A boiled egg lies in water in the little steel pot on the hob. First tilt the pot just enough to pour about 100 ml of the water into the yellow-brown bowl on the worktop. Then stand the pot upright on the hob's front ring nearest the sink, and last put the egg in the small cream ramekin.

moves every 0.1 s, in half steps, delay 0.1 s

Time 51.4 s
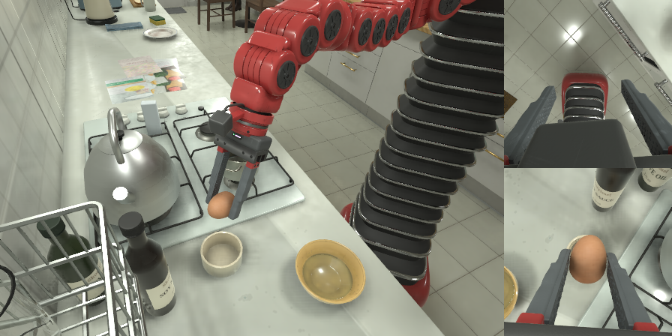C542 R489603331473590466421499561041e543544391 L620568314500600500403500522080e663506339

hold
hold
hold
hold
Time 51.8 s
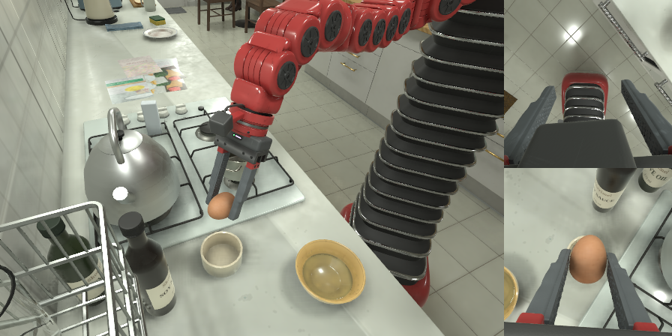C542 R489603331473590465421500561041e543544391 L620568314500600500403500522080e663506339

R503496504
R502496505
hold
hold
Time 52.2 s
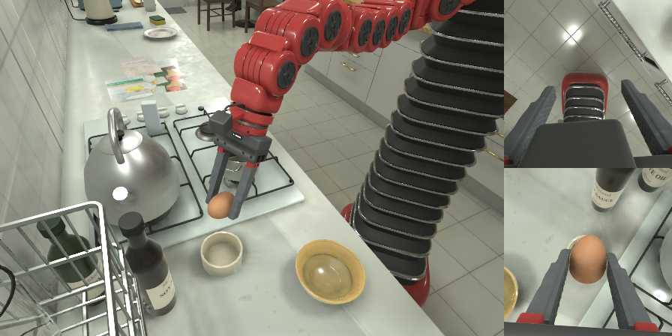C542 R489603331473590465421499561041e543544391 L620568314500600500403500522080e663506339

R503496502
hold
hold
R503500502 L504502500
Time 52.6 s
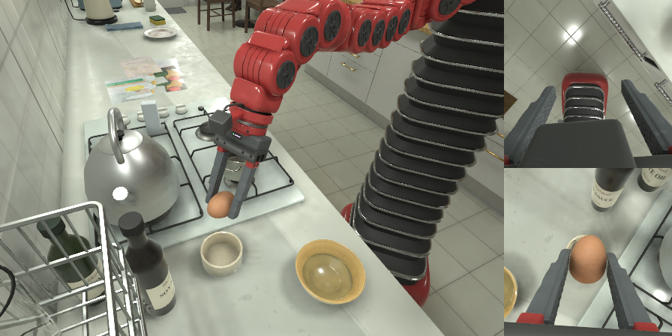C542 R489603331473590465421499561041e543545391 L620568314500600500403500522080e662506339

R503512502e497510496 L504514500e497514498
R503530502e497528496 L503532502e497532498
R504548500e497546496 L503550502e497548498
R504562500e497556496 L503564502e498560499
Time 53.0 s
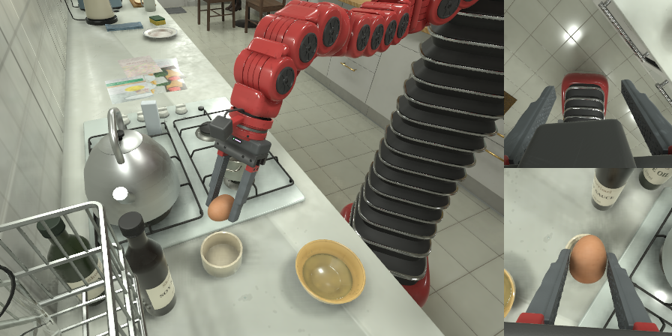C542 R489606331473590465421499561041e543547391 L620572314500600500403500522080e663508339

R504562500e497558496 L503564502e498562499
R503560502e497558498 L503562502e498562499
R503556502e497556498 L503558502e497560498
R503556504e497556498 L503558502e497560498
